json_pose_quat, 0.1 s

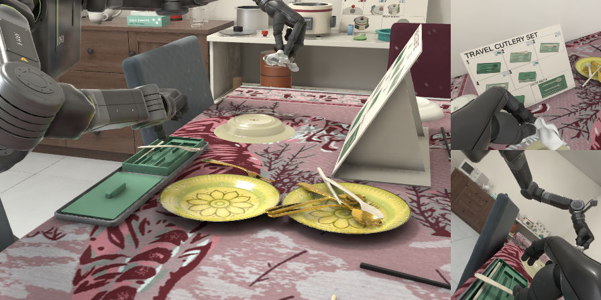R 309 -40 825, 8 58 -81, 10 80 59, 43, tips 15 21 124, 24 79 125, 6 79 125, -10 41 66, -21 39 59. L 579 153 954, -13 -41 -90, -95 30 0, 0, tips 16 -38 126, 25 -50 126, 7 -48 126, -10 -43 56, -22 -42 51. Base. Camera 479 -1302 1197, -3 95 -32, 100 3 -1
{"right": {"position": [0.309, -0.040, 0.825], "rotation": [0.024, 0.063, 0.949, 0.308], "gripper": 0.043, "thumb": [0.015, 0.021, 0.124], "index": [0.024, 0.079, 0.125], "middle": [0.006, 0.079, 0.125], "ring": [-0.010, 0.041, 0.066], "little": [-0.021, 0.039, 0.059]}, "left": {"position": [0.579, 0.153, 0.954], "rotation": [0.175, 0.575, -0.788, 0.130], "gripper": 0.000, "thumb": [0.016, -0.038, 0.126], "index": [0.025, -0.050, 0.126], "middle": [0.007, -0.048, 0.126], "ring": [-0.010, -0.043, 0.056], "little": [-0.022, -0.042, 0.051]}, "base": [0.000, 0.000, 0.000]}

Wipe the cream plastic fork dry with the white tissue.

{"right": {"gripper": 0.026, "thumb": [0.015, 0.029, 0.124], "index": [0.024, 0.067, 0.125], "middle": [0.006, 0.067, 0.125], "ring": [-0.010, 0.041, 0.065]}, "left": {"thumb": [0.016, -0.052, 0.122], "index": [0.022, -0.043, 0.123], "middle": [0.005, -0.042, 0.123], "little": [-0.021, -0.041, 0.051]}}
